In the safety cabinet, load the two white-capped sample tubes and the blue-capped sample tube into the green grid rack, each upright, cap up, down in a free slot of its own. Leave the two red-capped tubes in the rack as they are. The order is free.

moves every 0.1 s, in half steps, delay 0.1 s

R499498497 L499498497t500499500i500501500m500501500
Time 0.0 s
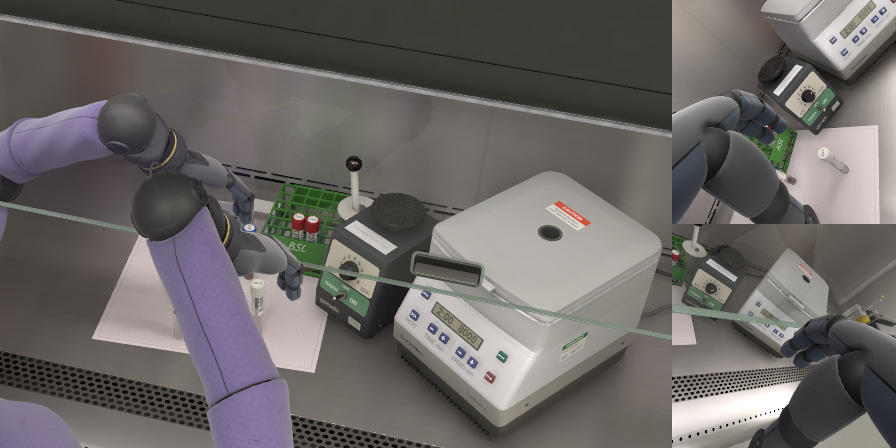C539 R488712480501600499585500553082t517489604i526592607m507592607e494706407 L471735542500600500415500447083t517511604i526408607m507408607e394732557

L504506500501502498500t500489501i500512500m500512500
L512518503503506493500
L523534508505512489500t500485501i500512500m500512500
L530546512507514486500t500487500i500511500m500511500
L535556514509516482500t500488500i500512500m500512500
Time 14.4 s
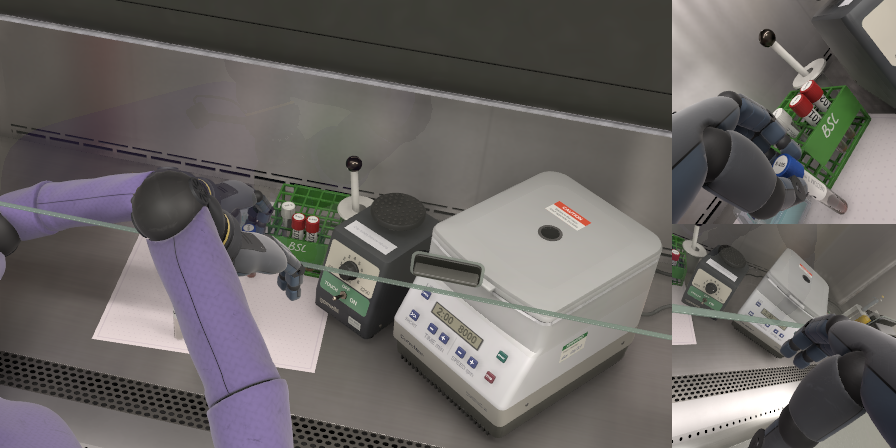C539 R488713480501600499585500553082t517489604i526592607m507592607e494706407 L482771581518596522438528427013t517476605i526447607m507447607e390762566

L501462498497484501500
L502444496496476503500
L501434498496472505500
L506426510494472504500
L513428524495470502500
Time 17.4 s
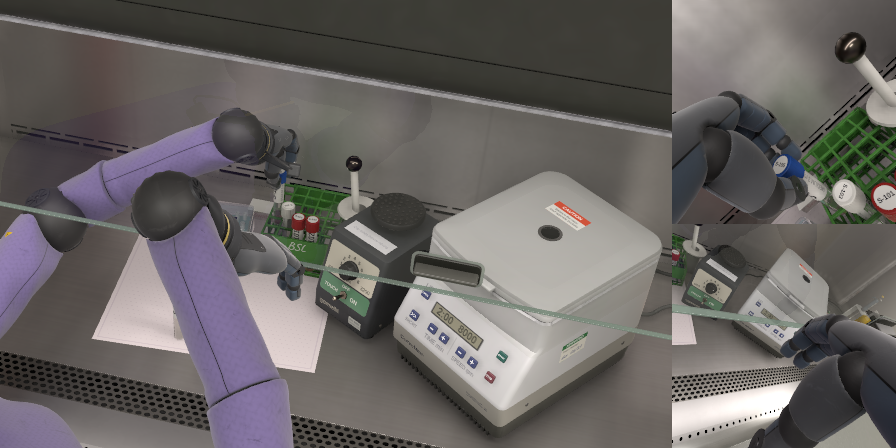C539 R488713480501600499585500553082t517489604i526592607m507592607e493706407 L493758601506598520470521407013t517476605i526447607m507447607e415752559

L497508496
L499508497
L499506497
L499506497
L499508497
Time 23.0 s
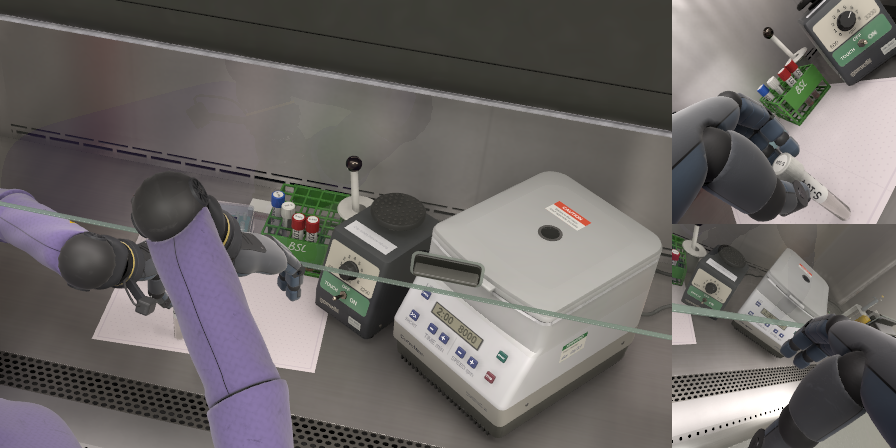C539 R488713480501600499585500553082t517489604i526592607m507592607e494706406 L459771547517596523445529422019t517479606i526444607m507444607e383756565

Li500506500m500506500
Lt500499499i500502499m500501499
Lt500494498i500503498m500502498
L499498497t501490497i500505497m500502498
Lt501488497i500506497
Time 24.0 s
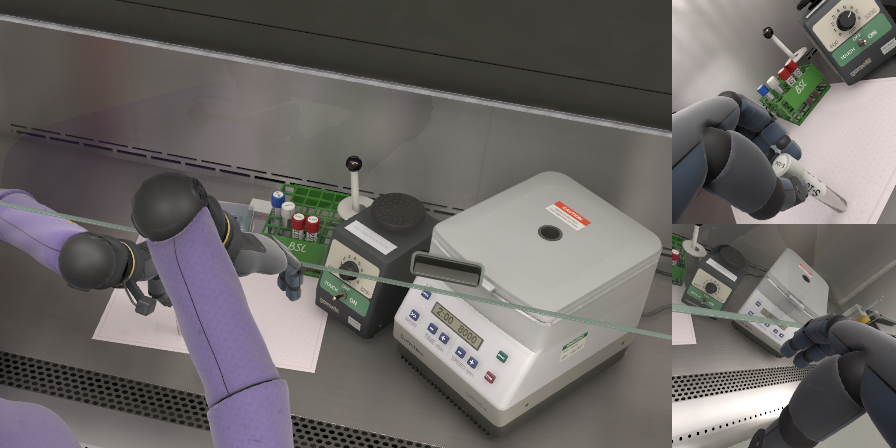C539 R488713480501600499585500553082t517489604i526592607m507592607e494706406 L459771547517596523445529422014t517477605i526447606m507447606e383756565

L510450516499506502500
L519444534499508502500
L527442550497508501500
L533444562496508503500e508486497
L535456570498508504500
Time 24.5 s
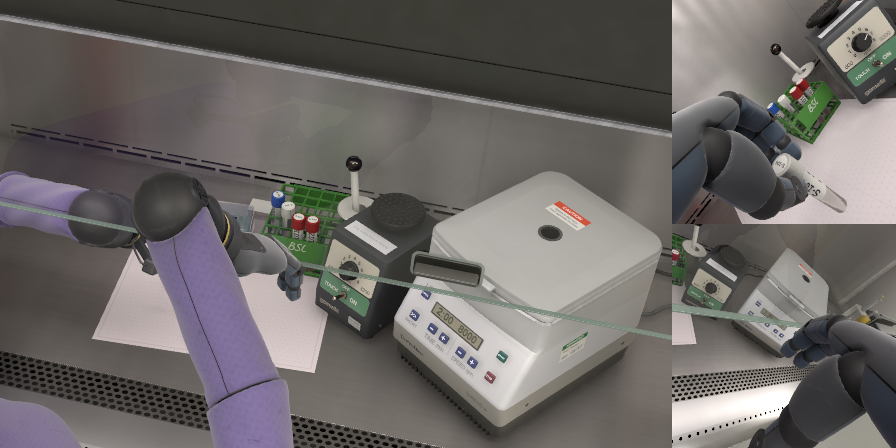C539 R488713480501600499585500553082t517489604i526592607m507592607e494706406 L463759554516597520440526424013t517476605i526447606m507447606e384753565

L536470577499508502500
L536482583497508501500
L533488584497508501500
L533490584499508502500
L534492583499508502500
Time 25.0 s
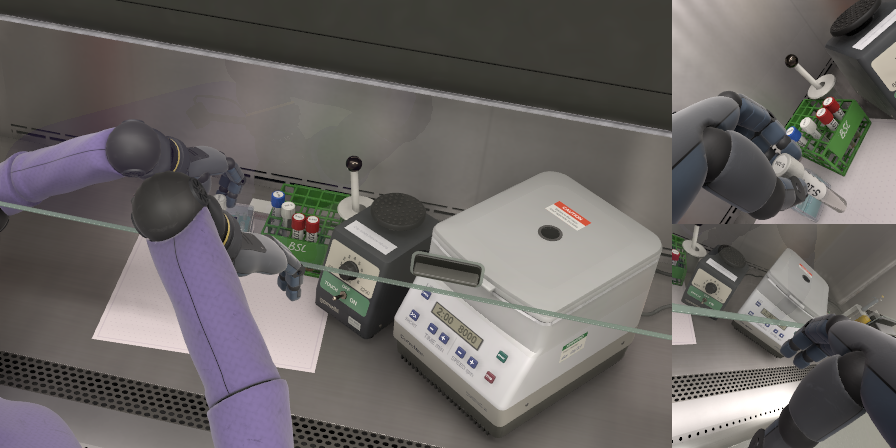C539 R488713480501600499585500553082t517489604i526592607m507592607e494706406 L473752576514598516433522429013t517476605i526447606m507447606e387752565

L534492583500506500500
L537492582500506500500e543490494
L545494579e556486489
L550496572e571488485
L552500558e576488481
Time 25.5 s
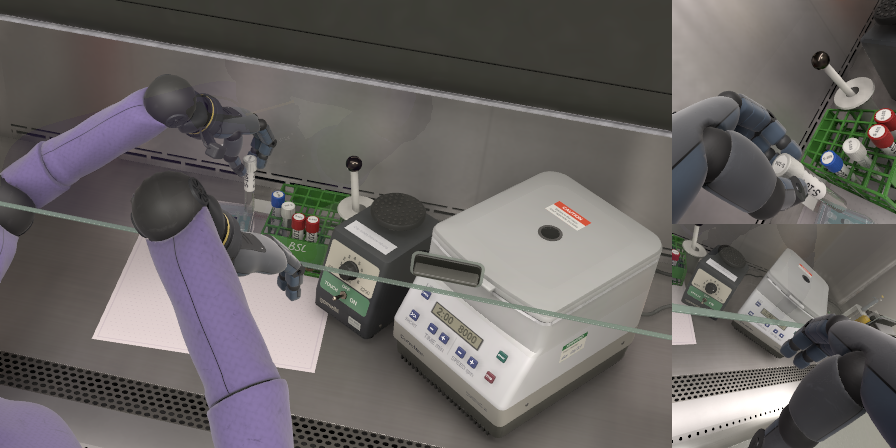C539 R488712480501600499585500553082t517489604i526592607m507592607e494706406 L484750602514598514429520432013t517476605i526447606m507447606e401750562

L549500541e568486477
L539498525
L530498516
L514496507
L504496497
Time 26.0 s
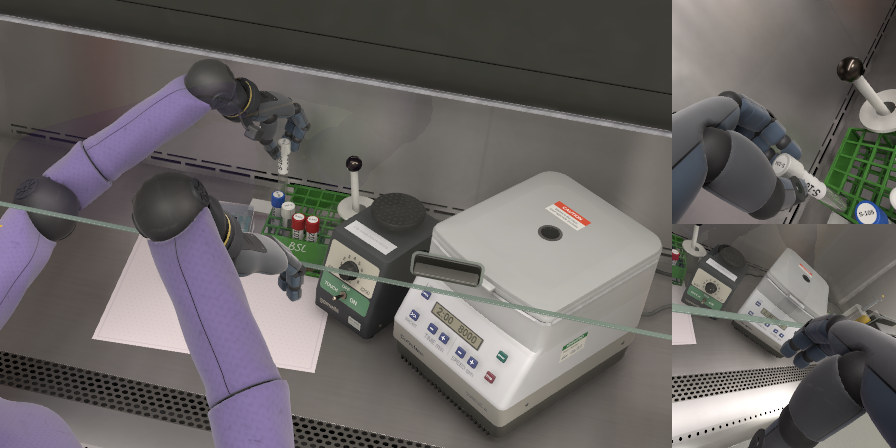C539 R488713480501600499585500553082t517489604i526592607m507592607e494706406 L495751612514598514429520432013t517476605i526447606m507447606e414747558

hold
hold
hold
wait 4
L497498496
L497500496499500502500
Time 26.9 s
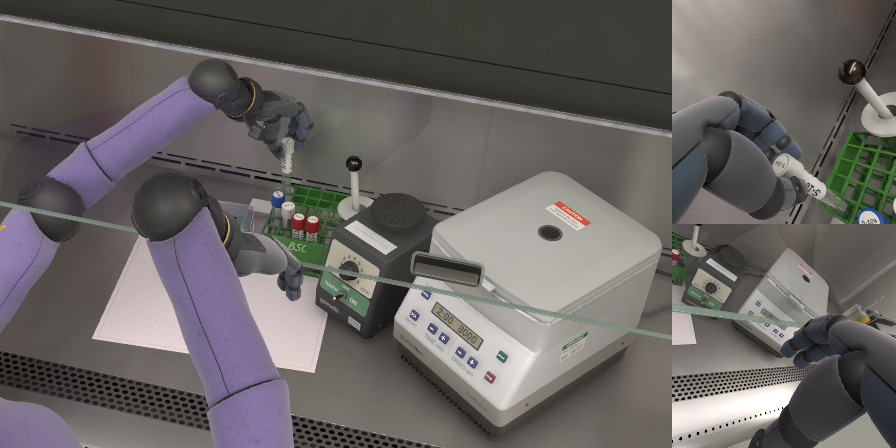C539 R488713480501600499585500553082t517489604i526592607m507592607e494706406 L495751612514598515429520432013t517476605i526447606m507447606e414747558

L499504497
L500506496
L500508496
L497508496
L497506496
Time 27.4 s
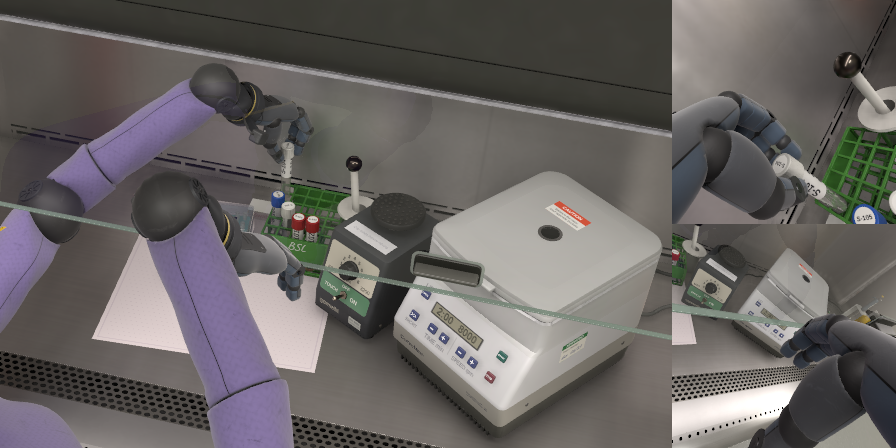C539 R488713480501600499585500553082t517489604i526592607m507592607e494706407 L495754612513598514429519432013t517476605i526447606m507447606e414748558

L497506496
L500508496
L500510496
L499508497
L497506496
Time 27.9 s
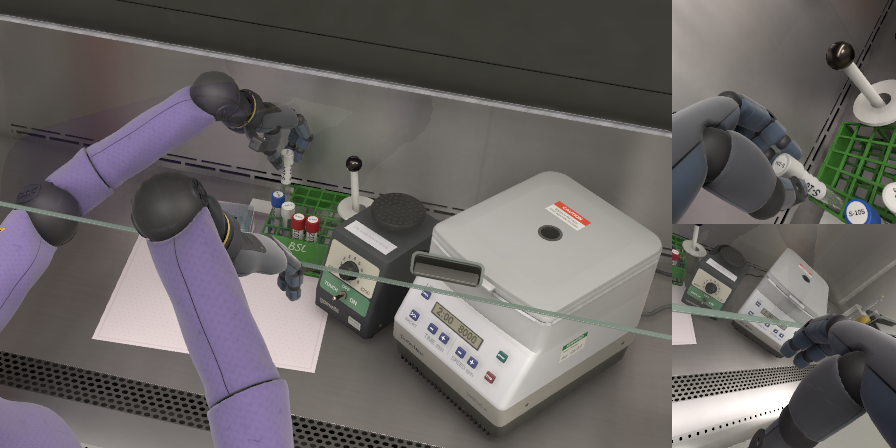C539 R488713480501600499585500553082t517489604i526592607m507592607e494706406 L495757612513598514429519432013t517476605i526447606m507447606e412750559

L497506496
L499508497
L499508497
L498508495
L498508495
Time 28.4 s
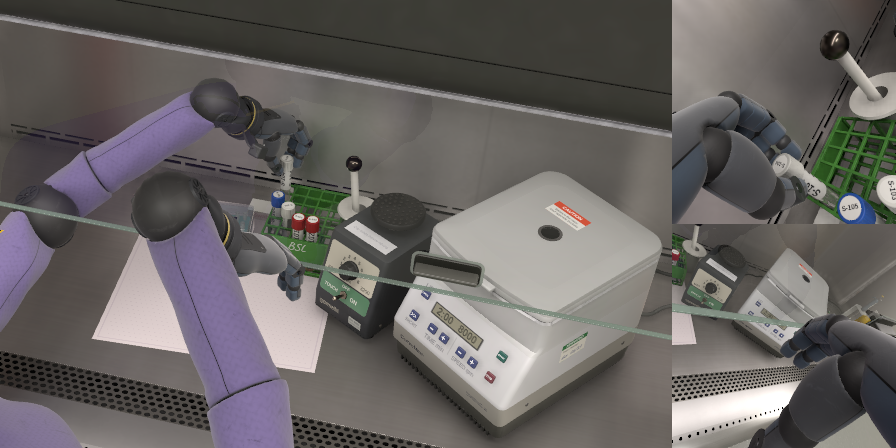C539 R488713480501600499585500553082t517489604i526592607m507592607e494706406 L495760612513598514429519432013t517476605i526447606m507447606e411752560

L499508497
L499508497
L499508497
L497508496
L497508496
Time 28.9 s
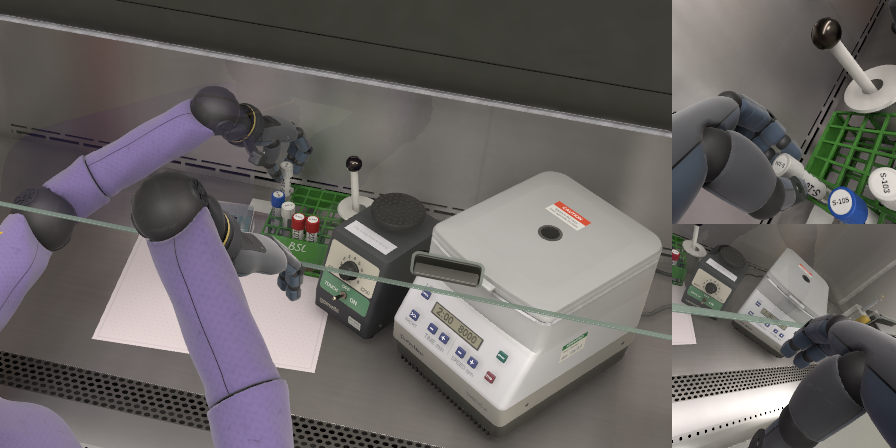C539 R488713480501600499585500553082t517489604i526592607m507592607e494706406 L495763612513598514429519432013t517476605i526447606m507447606e410754561

L499506497
L499506497
L500508496
L500508496
L500508496
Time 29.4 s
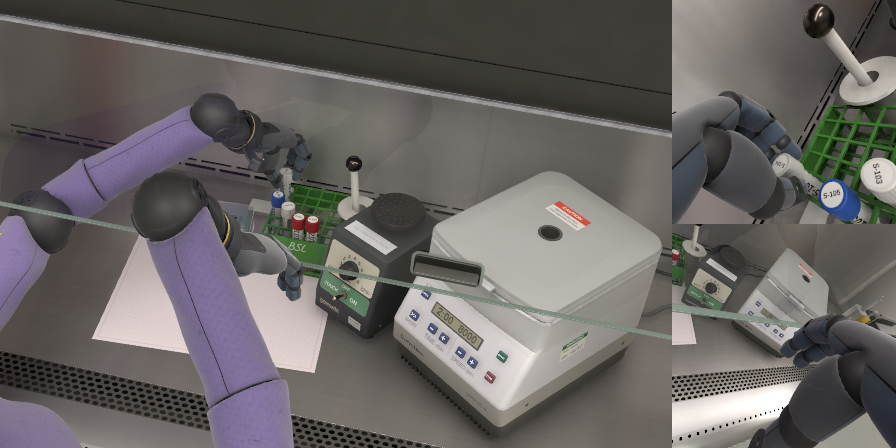C539 R488713480501600499585500553082t517489604i526592607m507592607e494706406 L495766612513598514429519432013t517476605i526447606m507447606e409755562

L497508496
L497506496
L499506497t501491498
L499504497t501496499i500503499m500501499
Lt500501500i500499500m500499500
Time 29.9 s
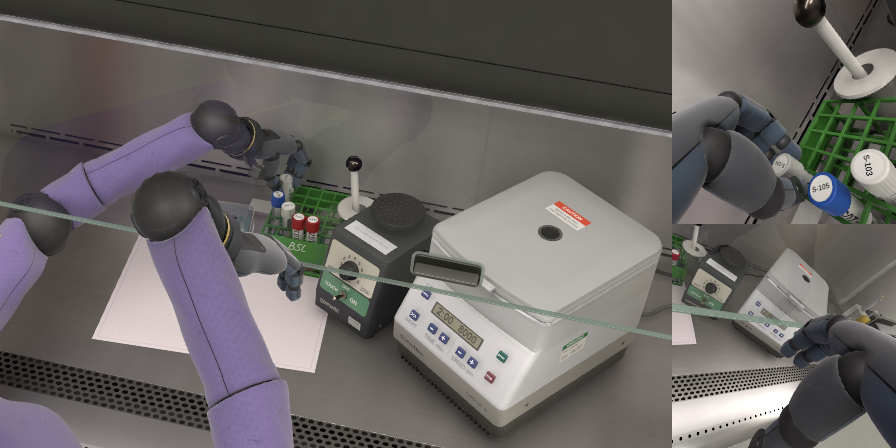C539 R488713480501600499585500553082t517489604i526592607m507592607e494706406 L495769612513598514429519432014t517477605i526447606m507447606e408757562

Lt500503500i500497500m500497500
Lt500504500i500495500m500495500
Lt500507500i500491500m500491500
Lt500504500
Lt500501500i500495500m500495500
